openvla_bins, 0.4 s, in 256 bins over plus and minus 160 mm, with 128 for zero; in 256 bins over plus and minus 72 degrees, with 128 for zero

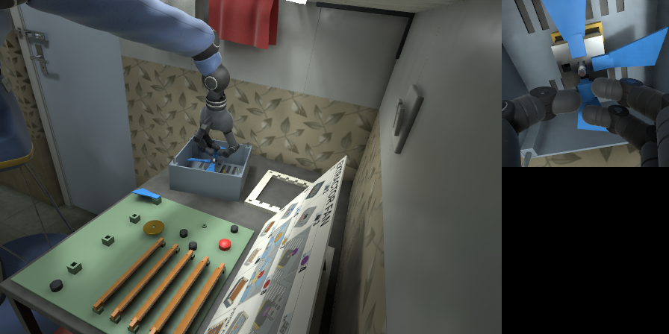R -114 -47 933, -7 75 66, -90 -33 28, 4, tips 0 -16 159, 15 15 161, -15 8 159. Base. Camera 521, 11 -86 -50

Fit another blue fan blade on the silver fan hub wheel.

128 131 130 128 127 128 0 128 128 128 128 128 128 128 128 128 128 128 128
